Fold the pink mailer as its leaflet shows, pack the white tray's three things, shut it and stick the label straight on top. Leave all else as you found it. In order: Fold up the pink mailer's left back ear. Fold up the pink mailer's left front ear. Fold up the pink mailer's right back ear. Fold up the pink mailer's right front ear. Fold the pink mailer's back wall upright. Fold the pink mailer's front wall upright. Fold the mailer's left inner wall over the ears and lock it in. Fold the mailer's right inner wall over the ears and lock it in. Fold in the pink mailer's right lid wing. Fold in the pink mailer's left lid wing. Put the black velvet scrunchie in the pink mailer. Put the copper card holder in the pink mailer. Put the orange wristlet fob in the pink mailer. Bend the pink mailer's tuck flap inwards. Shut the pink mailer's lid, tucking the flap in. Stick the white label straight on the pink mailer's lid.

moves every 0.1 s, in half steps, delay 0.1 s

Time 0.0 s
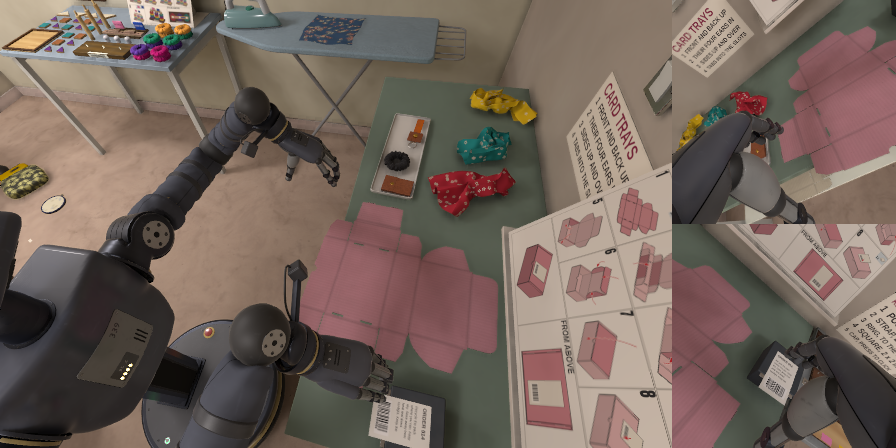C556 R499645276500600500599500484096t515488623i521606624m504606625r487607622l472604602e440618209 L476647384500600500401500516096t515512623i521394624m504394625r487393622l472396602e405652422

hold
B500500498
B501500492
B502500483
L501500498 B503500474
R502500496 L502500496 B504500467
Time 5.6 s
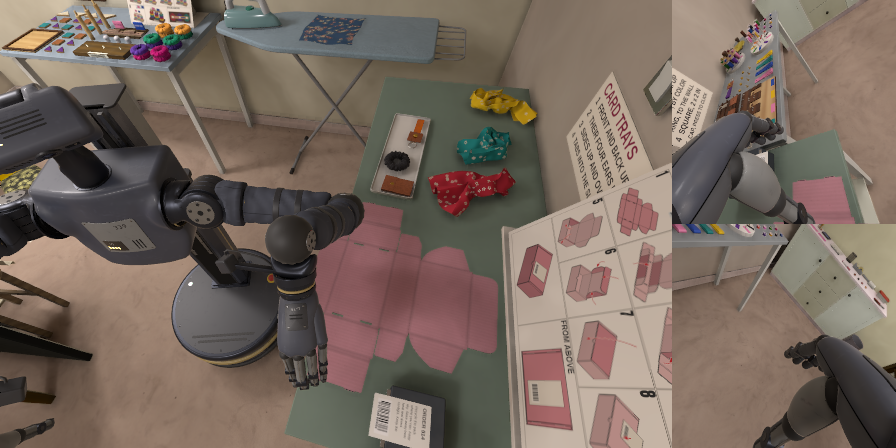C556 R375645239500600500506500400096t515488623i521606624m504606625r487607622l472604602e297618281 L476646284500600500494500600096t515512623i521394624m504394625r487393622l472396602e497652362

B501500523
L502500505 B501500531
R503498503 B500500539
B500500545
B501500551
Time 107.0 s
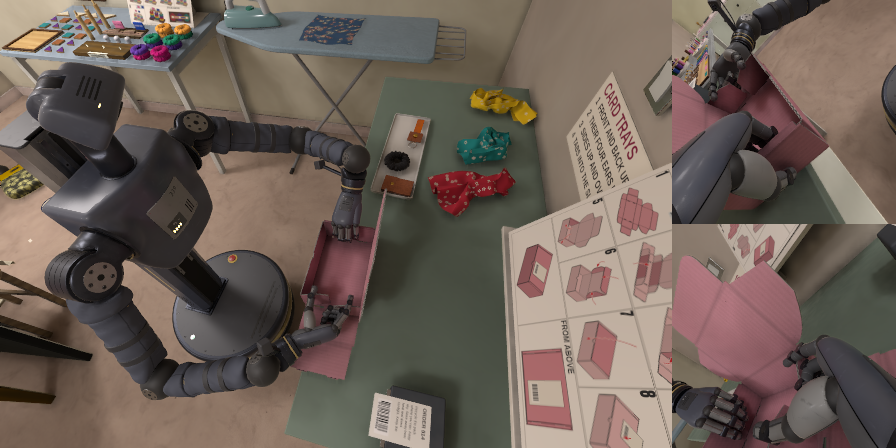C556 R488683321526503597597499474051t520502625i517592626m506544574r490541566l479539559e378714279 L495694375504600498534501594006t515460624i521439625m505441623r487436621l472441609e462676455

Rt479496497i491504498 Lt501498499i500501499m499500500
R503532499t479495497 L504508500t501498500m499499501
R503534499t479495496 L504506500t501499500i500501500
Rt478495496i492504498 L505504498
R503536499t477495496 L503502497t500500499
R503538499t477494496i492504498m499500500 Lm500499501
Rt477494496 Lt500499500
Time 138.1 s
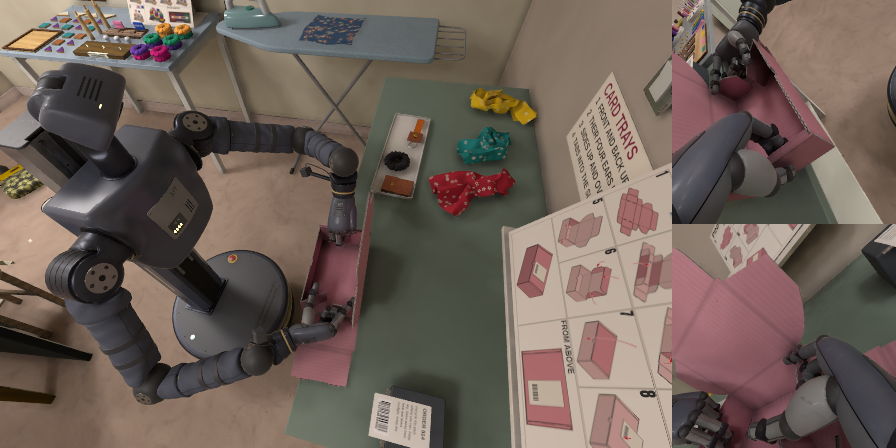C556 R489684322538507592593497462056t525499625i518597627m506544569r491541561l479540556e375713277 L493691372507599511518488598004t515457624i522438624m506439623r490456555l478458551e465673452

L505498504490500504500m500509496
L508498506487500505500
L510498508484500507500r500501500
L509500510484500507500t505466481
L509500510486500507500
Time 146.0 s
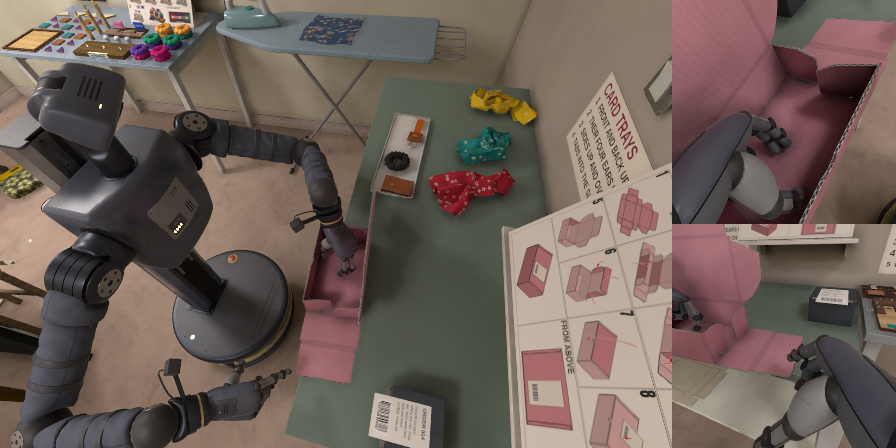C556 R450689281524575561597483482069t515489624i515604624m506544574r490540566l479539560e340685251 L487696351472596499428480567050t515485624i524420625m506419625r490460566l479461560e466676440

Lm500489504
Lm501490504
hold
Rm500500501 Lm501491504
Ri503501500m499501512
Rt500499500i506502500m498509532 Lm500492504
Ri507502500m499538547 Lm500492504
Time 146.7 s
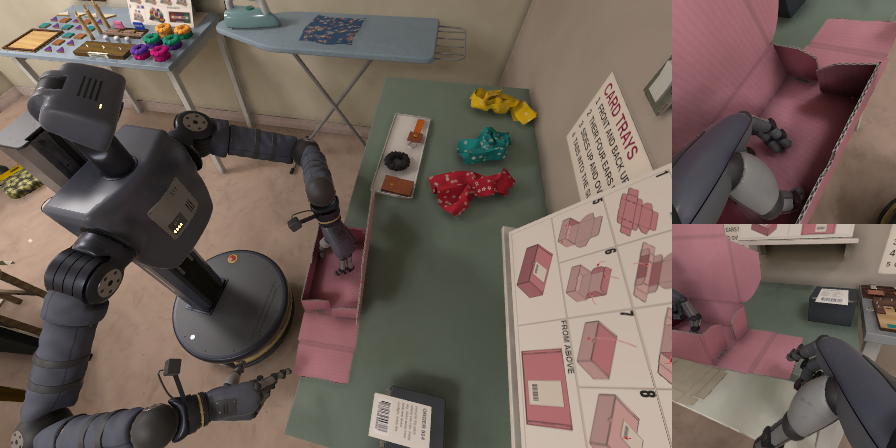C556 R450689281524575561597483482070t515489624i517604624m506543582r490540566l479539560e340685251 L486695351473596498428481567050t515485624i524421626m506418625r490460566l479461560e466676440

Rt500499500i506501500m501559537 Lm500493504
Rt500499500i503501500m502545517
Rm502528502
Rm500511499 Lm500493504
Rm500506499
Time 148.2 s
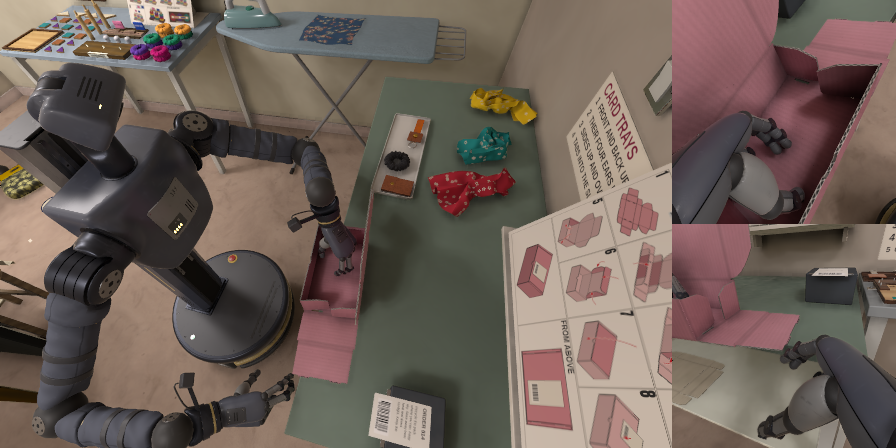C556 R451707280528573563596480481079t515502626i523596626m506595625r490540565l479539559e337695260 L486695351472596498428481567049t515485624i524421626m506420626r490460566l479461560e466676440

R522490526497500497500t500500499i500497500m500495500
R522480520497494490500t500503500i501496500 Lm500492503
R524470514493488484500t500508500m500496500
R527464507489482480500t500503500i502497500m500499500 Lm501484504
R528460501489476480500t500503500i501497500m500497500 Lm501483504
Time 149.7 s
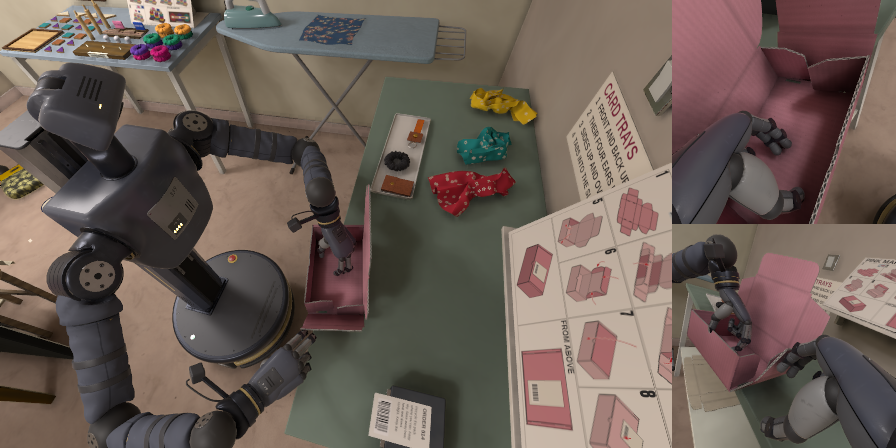C556 R469678293522581555572449547056t515510625i523579626m506581626r490540566l479539560e373692253 L486696351472596499428480567048t515485624i524421626m506422624r490460566l479461560e466676440

R524478547480474485500t500505499i500498499m500497499
R523482548480474485500t500511499i500495499m500494499r500500497l500500497 Lm500479504
R524488551479474487500t500501500i500502500m500501500r500500501l501500500
R526496554479474494500i501505500r500500501l500500501
R527502554477474497500i501507500
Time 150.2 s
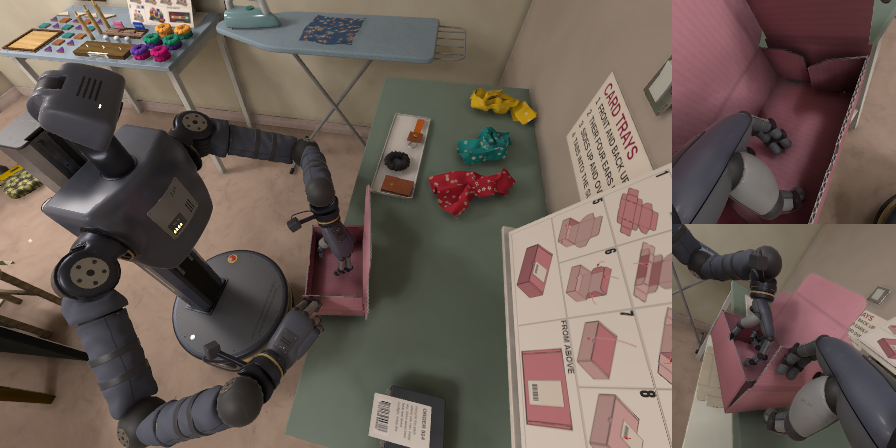C556 R475673306520588544550453573046t515517624i523577625m506578625r490540565l479539559e391688256 L485696351472596499428480567049t515485624i524421626m506421625r490460566l479461560e466676440

R527508550477474499500t500499500i501504500m501500500
R524516542473476502500m500499500
R522522535472478504500t500502500i500502501
R519526527472478506500t500506499i500498500m500498499r500500499l501500499 Lm500479503
R516526519474480505500t500511499i499495500m500496499r500500497l501500497
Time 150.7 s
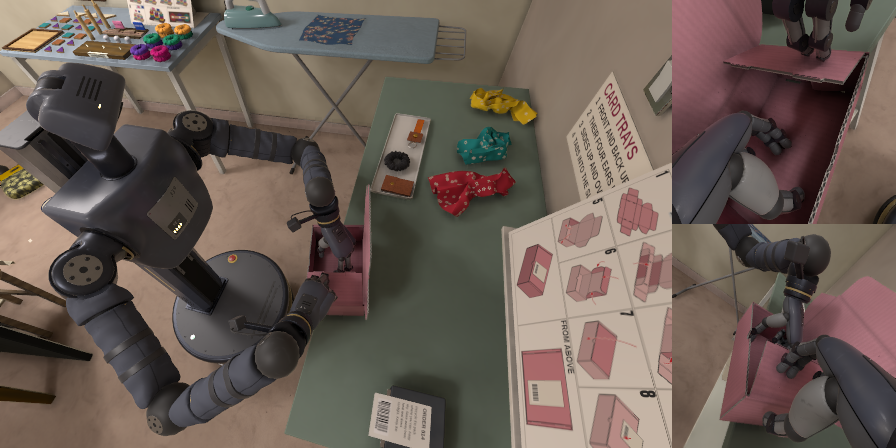C556 R480676317511596525530473591049t515515625i524578625m506580625r490540566l478539560e408681261 L485696351472596499428480567049t515485624i524421626m506421625r490460566l479461560e466676440

R511518509484490502500t500499500i500501500m500499500r500500501l501500500
Rr500500501l500500501
Ri500504501
Rt500498500
R506506500497498501500t500501500i500502501m500499500
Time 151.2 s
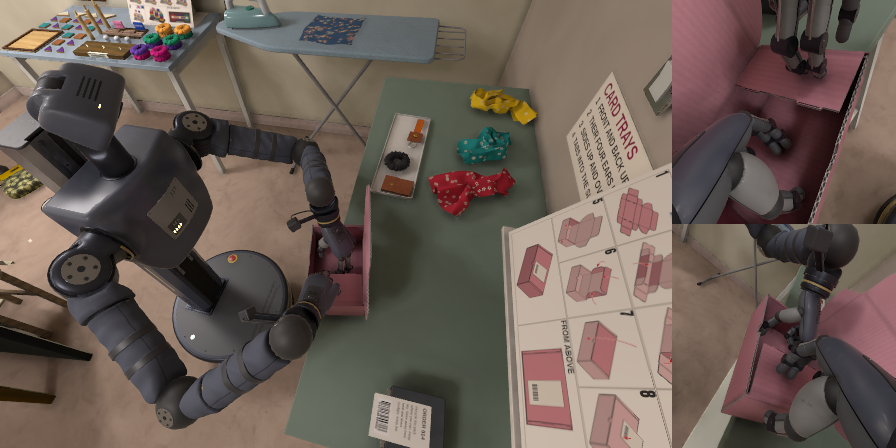C556 R481679319508598516524483596047t515516624i524577625m506578625r490540566l479539559e413678264 L485696351472596499428480567049t515485624i524421626m506421625r490460566l479461560e466676440

R512514496490488503500t500501500
R518522492483478504500t500501500i500499500m500500501
R521524491479476504500t500506499i499495499m500498500l500500499 Lm500480503
R520526493477478504500t500511499i499492499m500495499r500500497l500500497
R515528495475484503500t501519497i499490499m500491498
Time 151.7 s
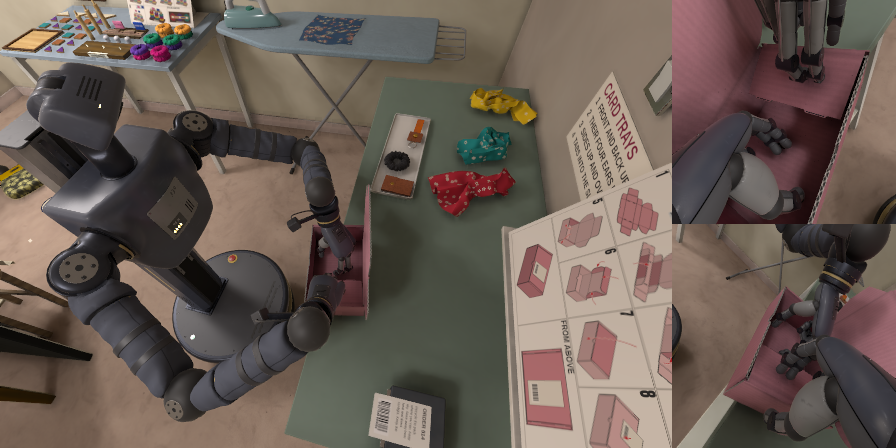C556 R484682317504600504509496600042t515520624i524576625m506577625r490540566l479539559e419674267 L485696351472596499428480567049t515485624i524421626m506421625r490460566l479461560e466676440

R510530496473492502500t501519496i499489498m500489498r500500497l501501497
R507532494478498502500t501510498i499493499m500493499r500500497l501501498
R504530495487500501500t499487503i501503501m500502502r500500502l500499502 L499528502
R503522497t499482503i501506501m500506502r500500502l500498503 Lm499483504
Ri501507501m500506502
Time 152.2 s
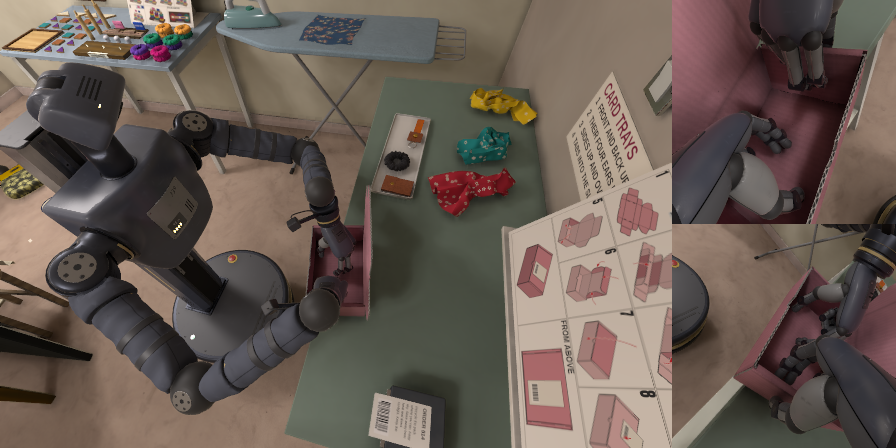C556 R485689316503599486503514599028t515528624i523570625m507570625r490540563l479539557e422671270 L485696351472596499428480567050t515485624i524421626m507419625r490460566l479461560e466677440

Rt500496500m499503501r500500502l500500502
Rt500508500i500501500m500501500l500501501
R505506498t500508500m500499500
Rt500507500 Lm499483504
Rt500505500m500499500
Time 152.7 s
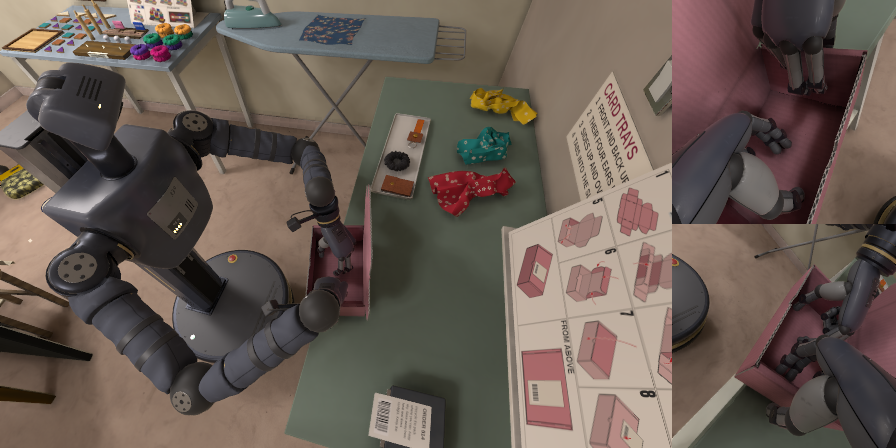C556 R485689316504599486503514599035t515525625i524575625m506574625r490540566l479539559e422672270 L485696351472596498428480567049t515485624i524421626m506420625r490460566l479461560e466677440

Rt500505500
Rt500505500
Rt500504500 Lm499484503
Rt500504500
Rt500504500
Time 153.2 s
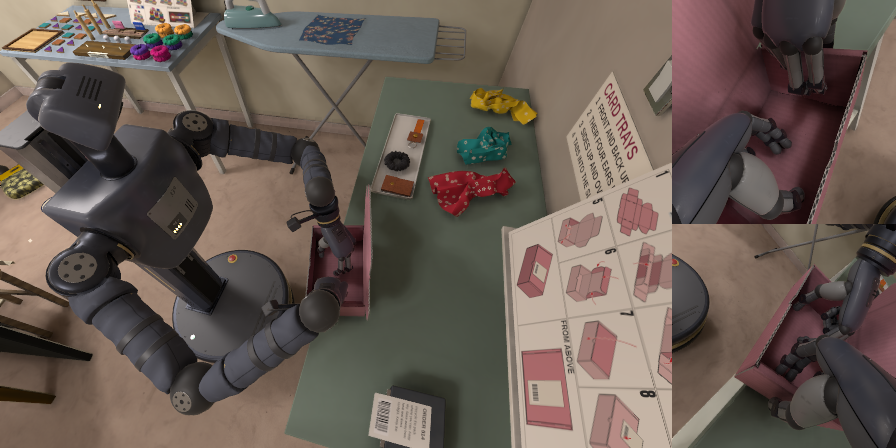C556 R485689316504599486503514599028t515532625i524575625m506574625r490540566l479539559e422672270 L485696351472596498428480567049t515485624i524421626m506420625r490460566l479461560e466677440

Rt500504500
Rt500505500
Rt500505500
Rt501508497i499495500m500495499
Rt502520491i499488498m499488497r500500498l500501498
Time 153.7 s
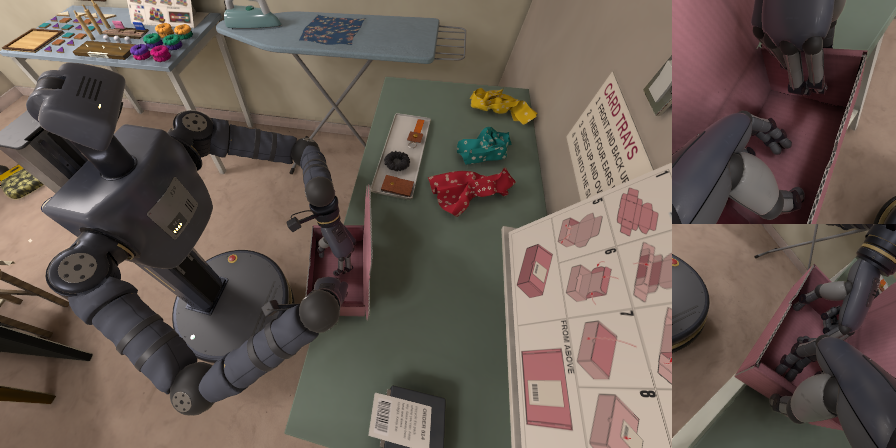C556 R485689316504599486503514599023t515537625i524575625m506574625r490540566l479539559e422672270 L485696351472596498428480567049t515485624i524421626m506420625r490460566l479461560e466677440

Rt504531483i498482496m499482494r500500497l501500497
Rt504531483m499484494l501501497
Rt504532483i498484495m500483493r500500497l501501498
R504500502502500501500i499487496m500486495r500500497l500500498 Lm500484504
R504502500504502500500i499491497m500491496r500500497l500500498
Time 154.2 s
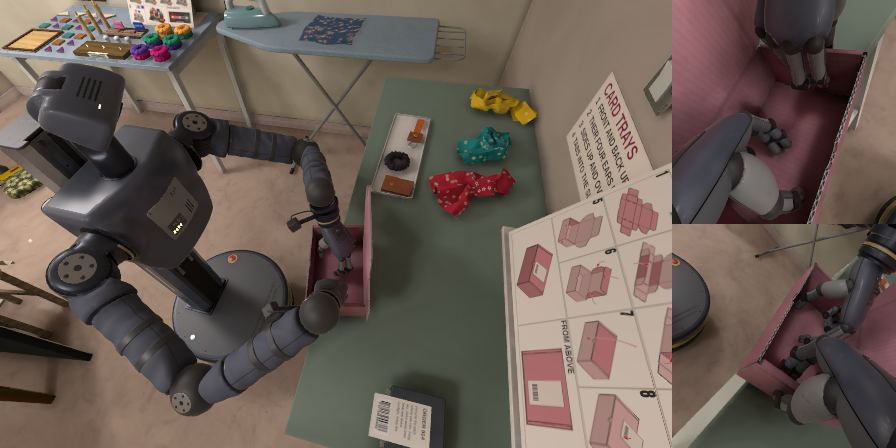C556 R485690315503599486503514599007t515542623i523564624m506564623r490541562l479540556e422672269 L486696351472596499428480567049t515485624i524421626m506421625r490460566l479461560e466677440

R505502498506502500500m499493497l500500498
R503502497508500501500t504530484i499493498m499493498r500501497l500501498
R503502497513500501500m499492497l500501498
R504504495517502501500i499492498r500501498l500501498
R504504495522502500500i499491497m500490496r499501498l500501498
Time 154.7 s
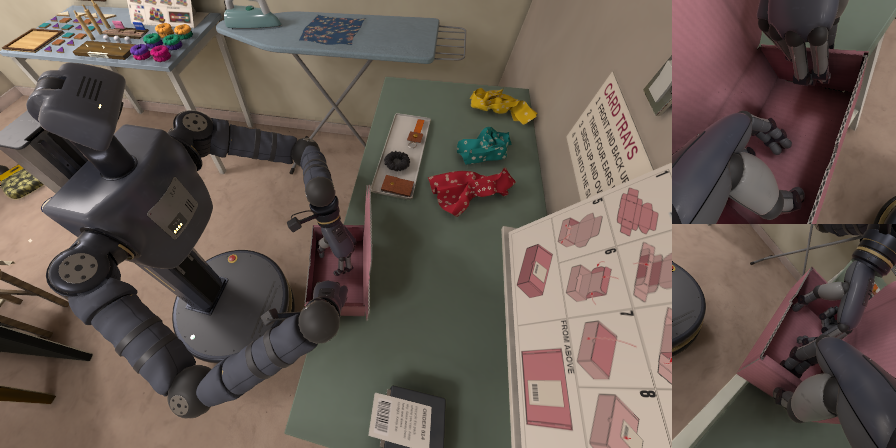C556 R485690315504600493503507600004t516544622i523564624m506563623r490542558l479541553e421673269 L486696351472596499428480567049t515485624i524421626m506421625r490460566l479461560e466676440

R504504495522502500500t503528484
R504504495522500500500
R506504496519502501500
R505504498503502503500
R506506502488502504500
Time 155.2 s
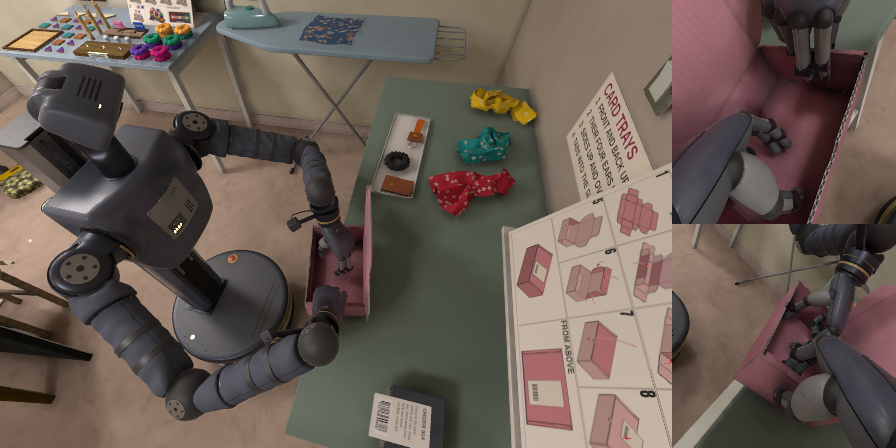C556 R485690314505599509503491600004t516544622i523563624m506563624r489544558l478542551e418677268 L486696351472596498428480567049t515485624i524421626m506421625r490460566l479461560e466677440

R505506504481502503500
R505506504481502503500t503528485
R504506506480502502500
R504506506481502503500t502527485i499490497m499489495
R505506504488500502500
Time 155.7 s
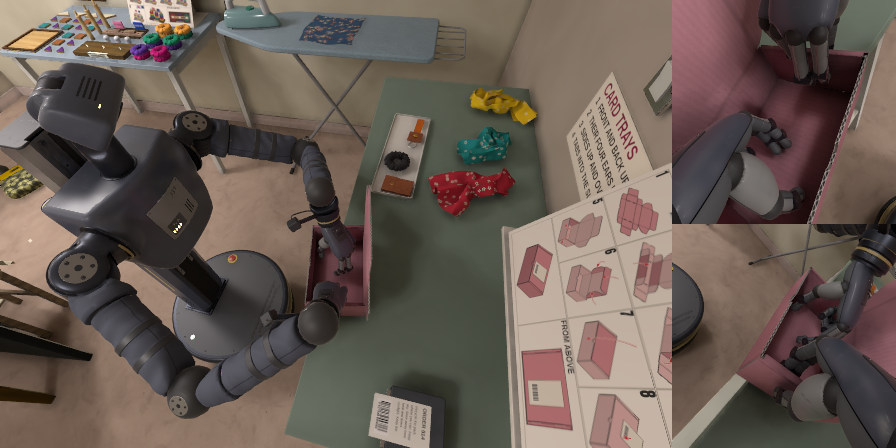C556 R485690314504599491504509600004t515545622i523564624m506564624r489543556l478542551e420673268 L486696351472596499428480567049t515485624i524421626m506421625r490460566l479461560e466676440

hold
R504506502499500502500
hold
L498526504
R504506502500502500500 L499520502505504509500
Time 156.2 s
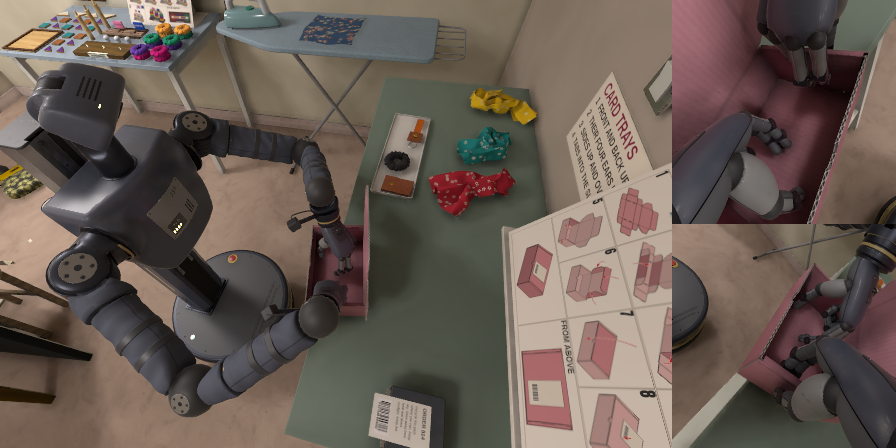C556 R485690315503599488504512599004t515545622i523564624m506564624r489543556l478542551e421672269 L486696351472596499428480567049t515485624i524421626m506421625r490460566l479461560e466676440

R501506503500506500500 L501516503505508509500
R498506506499510502500 L504516502504512506500m500484503
R495506507499512502500 L507516503504514506500
R493506506500512500500 L510516502502514505500
R493506506500512500500 L508516501503514503500
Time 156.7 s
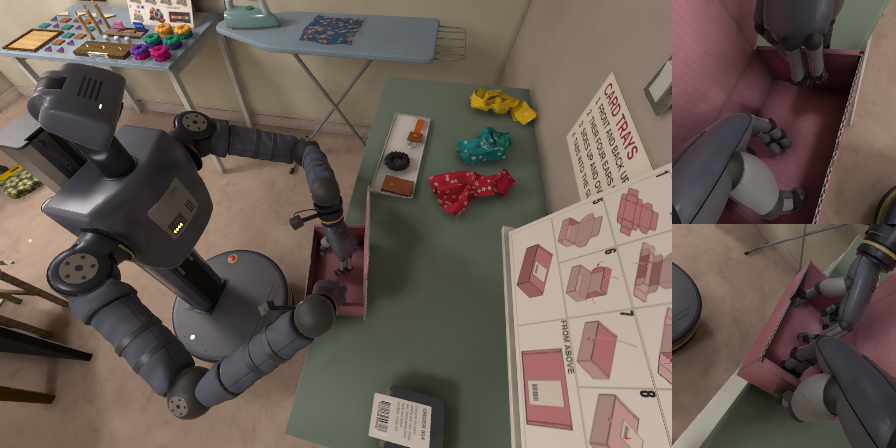C556 R484690315502599488512512599004t514545622i522563624m506564624r489543556l478542551e420673268 L487695352470596502435478572049t515485624i524421626m506421626r490460566l479461560e467676440

R491506505499514502500 L508516501503514503500
R491506505499514502500 L508516501503514503500
R494506504499512502500 L508520501503512503500m501483502
R497506503500508500500 L506524500503512503500
R497506503500504500500
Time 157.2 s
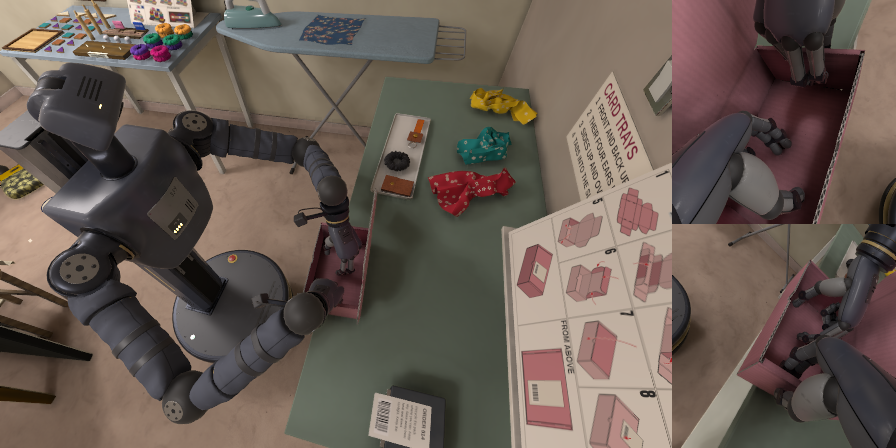C556 R481690316501599487523512596004t514545622i522563624m506564624r489543556l478542551e417675266 L489695352471596506443478579048t515485624i524421626m507422626r490460566l479461560e467675439

Lm500481502
hold
hold
R508504501501494503500 Lm499480503
R512500503502490501500t504526486i500491497 Lm499479503
R510500502504492500500t503524488i500492498m500490496
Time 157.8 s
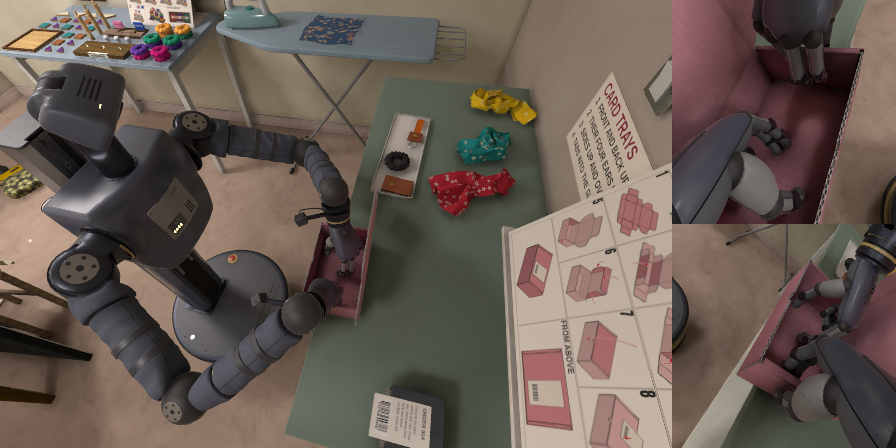C556 R481690316501599488523512597004t514545622i522564624m506564624r489543556l478542551e417675266 L489696352472596506444478580048t515485624i524421626m507422625r490460566l479461560e467675439

R507500503504496500500t502518491i500494498m500493497
R505500504504498500500t500506497i499498499m500498499 Lm500479503
R503500503504500500500t499500500i499500500m499501500 Lm500478503
R503500503504500500500t499499500i499502500m500502500
R503496503505500498500m500501500
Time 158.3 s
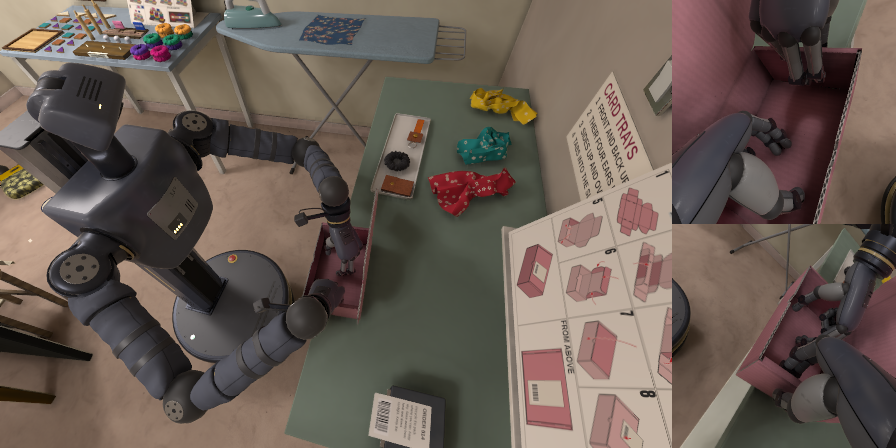C556 R482690316502600491520508598007t515542623i523564624m506564624r489543556l478542551e417675266 L489696352472596506444478580049t515485624i524421626m506422625r490460566l479461560e467675439

R504482502507500499500t500500499i500502500m500502500 Lm500478503
R504466500507500499500t500500499i500503500m500503500
R504448495507500499500i500501500m500501500
R501440487508502501500t500504499i500495500m500495500
R504452476508514506500t500505499i500492500m500493500e500472485
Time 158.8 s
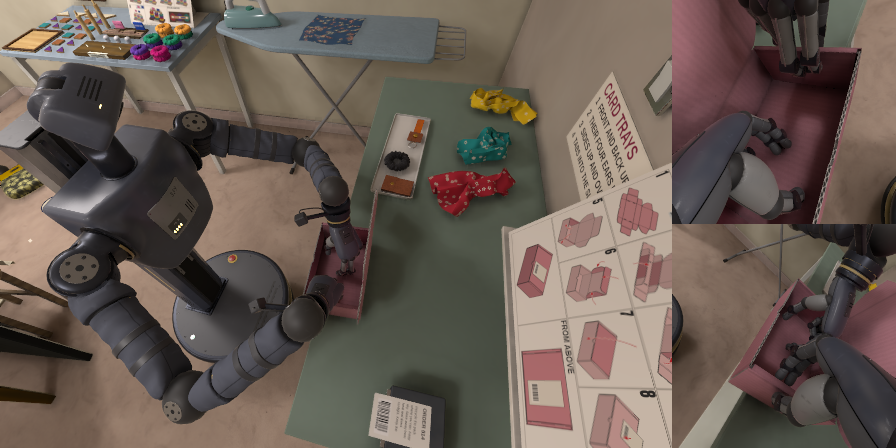C556 R482682316504600497520502598014t514538623i522567624m506567624r489543556l478542551e418673266 L489696352472596506444479580049t515485624i524421626m506421625r490460566l479461560e467675439

R505470466508526512500t501493502i501502502m500500502r501497510l501497509 Lm500479503
R506480464509532515500i501500502m500499502
R506484464509532515500t501496501i501502501m500501501r500498507
R508484464511532515500t501509497i500496498m500496498r499500500l500500501
R510484465512532513500t500501500i500496500m500498500r500500501l500500501
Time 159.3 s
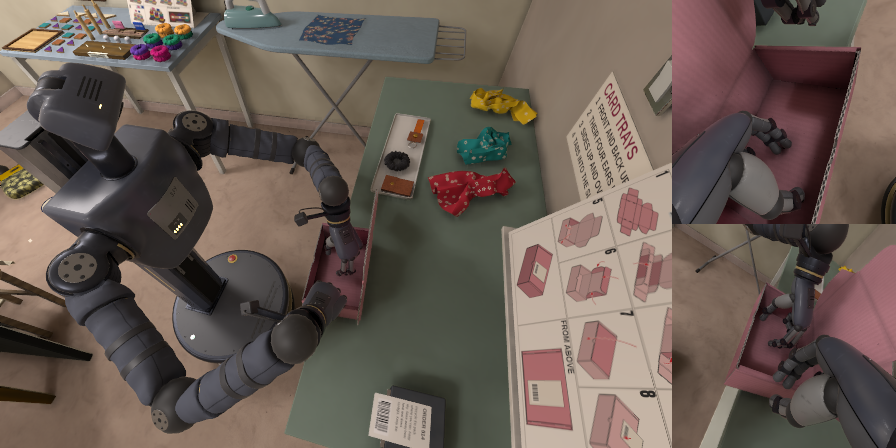C556 R482672309494600506541497591014t515535624i523564626m506563626r490540566l479539559e417669262 L489696352472596506444479580049t515485624i524421626m506420625r490460566l479461560e467675439

R513486462514530514500t500505498i500496499m500497499r500500499l500500499 Lm500480503
R516486461514530514500t499495502i500500501m500499501r500500501l500500501
R520486461515530515500t499500500i500499500m500499500 Lm500481503
R523486460518528514500t501507498i500496499m500496499r500500499l500501499
R527488461518528514500t500501500i500499500m500499500r501500500l501500500
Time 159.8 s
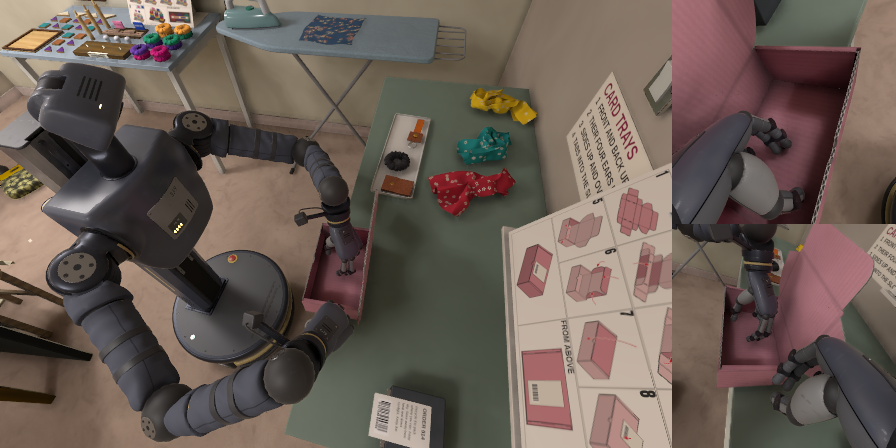C556 R485667299485596522567494574008t515538624i523561625m506560625r490540566l478539560e414667259 L489696352472596506444479580049t515485624i524421626m506420625r490460566l479461560e467675439

R532490464518528514500t500495501i500499500r500500501
R542492467517528516500m500501501r500500501
R552496474517526518500
R566502482516524519500 Lm501482503
R572506488515524521500
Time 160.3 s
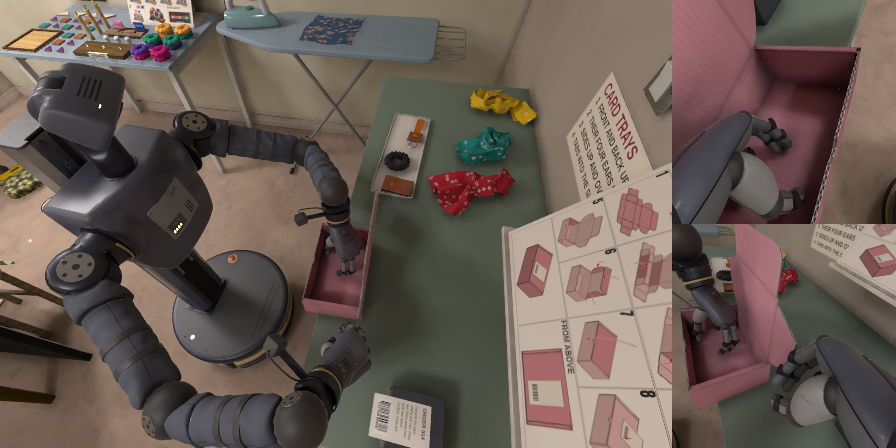C556 R494664291479588543585494553008t515536624i523558625m506559625r490540566l479539560e417663261 L489696352472596506444479580049t515485624i524421626m506420625r490460566l479461560e467675439

R568508502514524523500
R558508517513524521500
R533506542511522515500
R503506555509522510500 Lm500482504
R471506540507526505500
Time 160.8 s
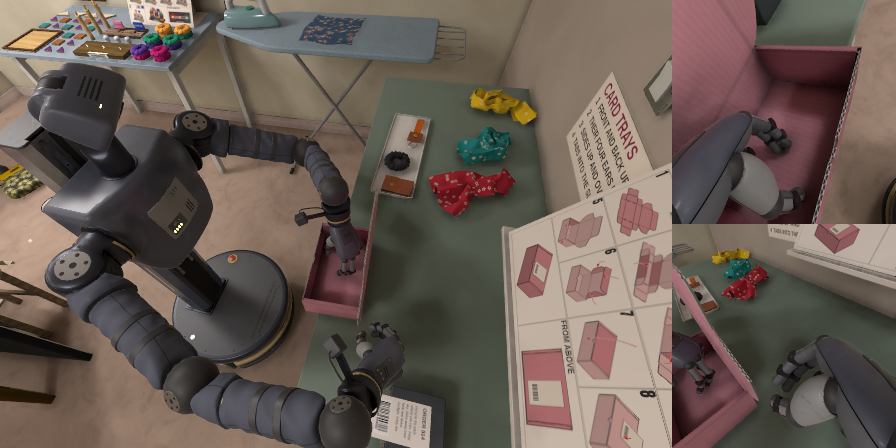C556 R509664295475576559594505533009t515535624i523558625m506559625r490540566l479539560e427657269 L489696352472596506444479580049t515485624i524421626m507420625r490460566l479461560e467675439

R444504520504528502500 Lm499483504
R437504522502530496500e421556446 Lm499482503
R443504533501532492500
R458502545498532488500
R474496552497532486500
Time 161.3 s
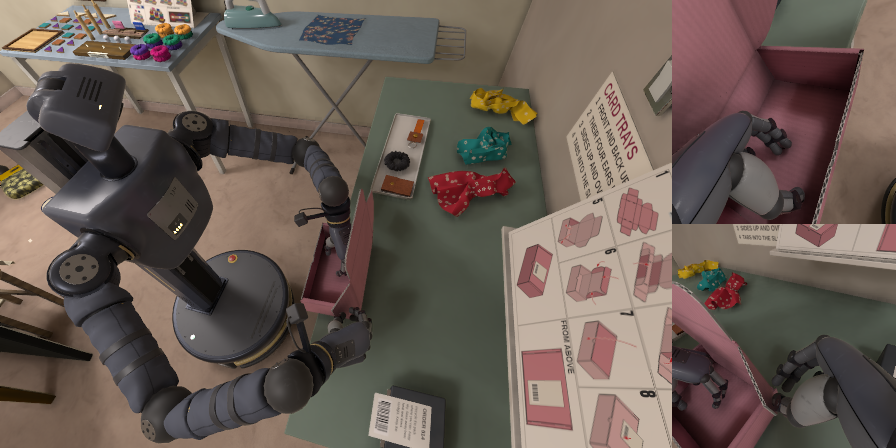C556 R496665304494575566600503506006t513538623i523558625m506559625r490540566l479539560e410673258 L489695351472596506444479580049t515485624i524421626m506421626r490460566l479461560e467675439

R492492555493530486500t503496502
R508490559488528487500t501498501
R530490560485526489500i501501501 Lm499481502
R549494555483524493500t499501499 Lm499481502
R563500547486520498500
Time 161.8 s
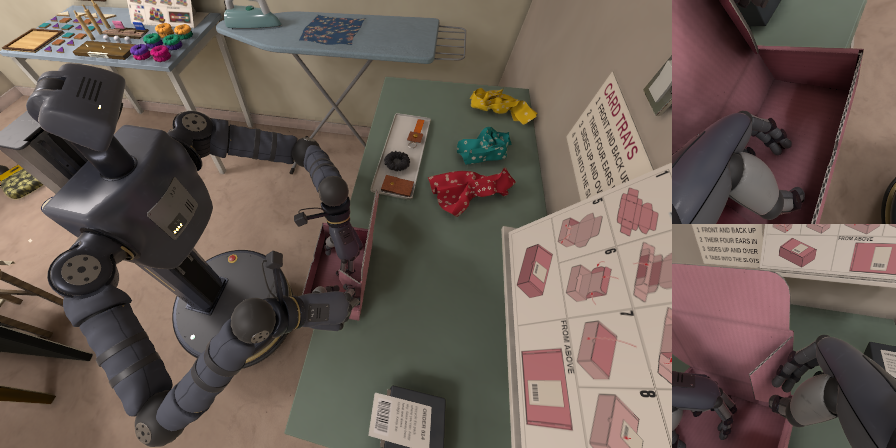C556 R496663318522579557597489478009t515534625i523556625m506559625r490540566l479539560e408675258 L489695351472596506444479580049t515485624i524421626m506421626r490460566l479461560e467675439

R567506536487516501500
R550506520
R524504505497502501500t500499500i500502500m501503501 Lm501486503
R491502490502496501500i500501500m501504501 Lm501488503
R465502479505492498500t500498500i500502499m501506501
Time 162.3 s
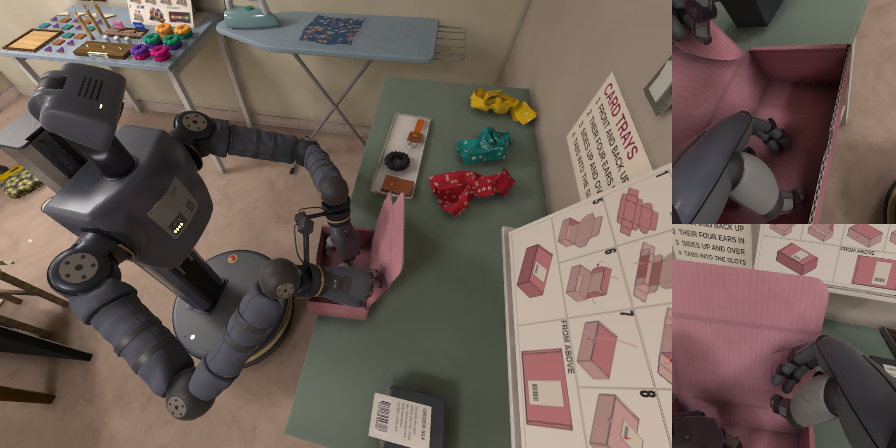C556 R508663326529584546594486468008t515535624i524559626m506557625r490540566l479539560e420672267 L489695352473596505444480580051t515485624i524421626m505416625r490460566l479461560e467675439

R452500474507490499500i500501500m500506501 Lm501490503
R451500471509490499500t500498500i500502500m500505501 Lm501490503
R461504464510486502500m500501500 Lm502491503
R471508454509484504500m500499499 Lm502492503
R486508445508482507500
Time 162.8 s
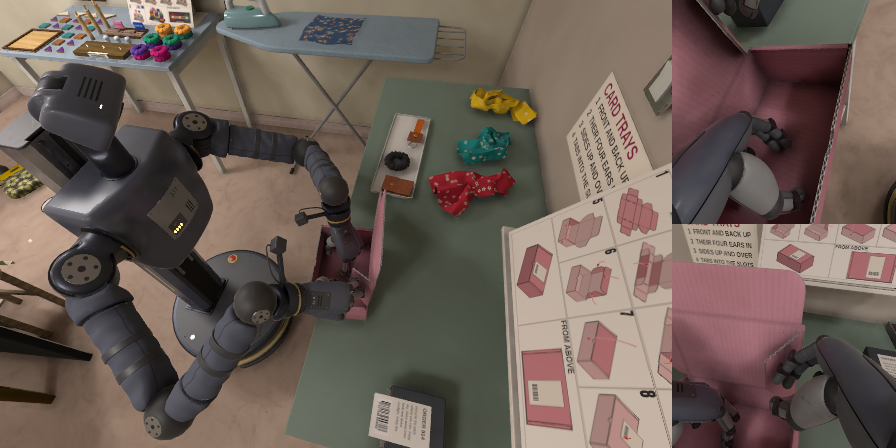C556 R496662319525580555596487476015t515533624i524561625m507563626r490540566l479539560e409676259 L489695352473596505444480580051t515485624i524421626m507417625r490460566l479461560e467675439

R499508445504480510500m500499500 Lm500493504
R504506463503486508500
Lm500494504
Lm500494503
hold
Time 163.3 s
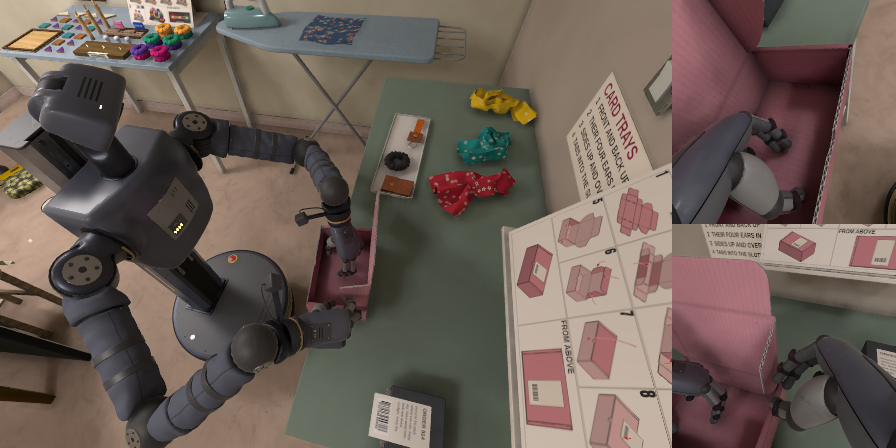C556 R494664309513578561599493488015t515532624i524561625m507562625r490540566l479539560e404675255 L490695351473596505444480580050t515485624i524421626m507418626r490460566l479461560e467675439

hold
Lm499494502
Lm499495502
R504504500
hold
Lm499496502
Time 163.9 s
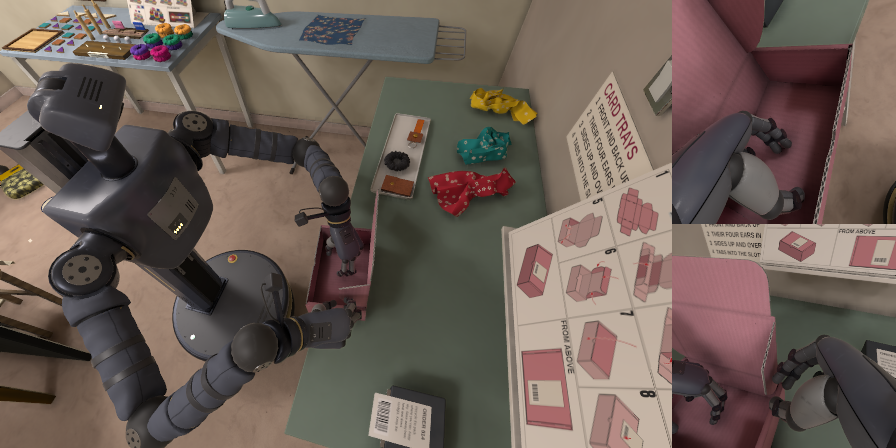C556 R494664309513579561599493487015t515532624i524561625m507562625r490540566l479539560e404675255 L489695351473596505444480580050t515485624i524421626m507419626r490460566l479461560e467675439

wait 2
L495478511506488507500t500498501i500502500m500500501
R498502504498498499500t500497500i500502500m500502500 L494434519506474507500t501488499i499506499m500506499r500500499l500499498
R475504518489490500500 L497400518501470503500t502474495i499513498m500515496r500500497l501500497
R450508533480482501500t500495500i500504500m500504500 L496398520499472502500t503469491i498516497m500518495l501500497
R446510543475478503500 L502418538492482499500t499505501i500501501m500503501r500500502l500500502
